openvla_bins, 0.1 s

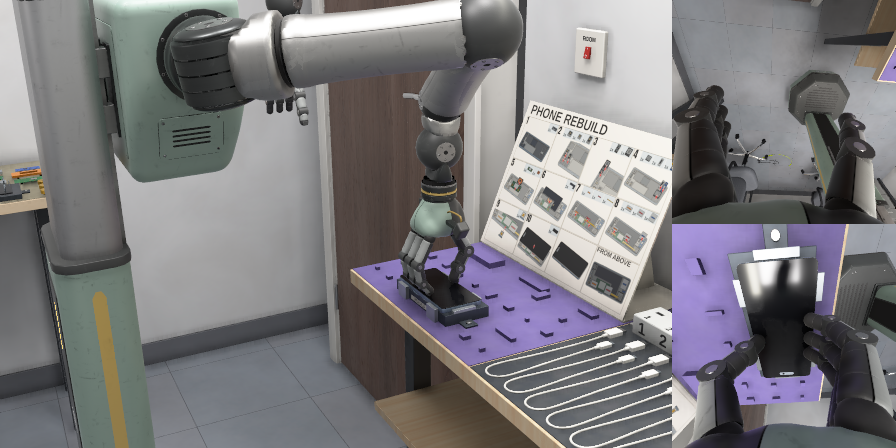R 177 94 1444, 4 94 33, -92 16 -36, 45, tips 0 -31 144, 23 31 146, 0 31 146, -23 31 146. L -97 -243 1800, 4 94 34, 40 29 -87, 126, tips 0 76 145, 23 -74 147, 0 -74 147, -23 -74 147. Base. Camera 632, -4 -94 -34

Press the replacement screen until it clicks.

128 129 128 128 128 128 90 128 128 128 128 128 128 128 128 128 128 128 128 128 128 128 128 128 128 255 128 128 128 128 128 128 128 128 128 128 128 128 128 128 128
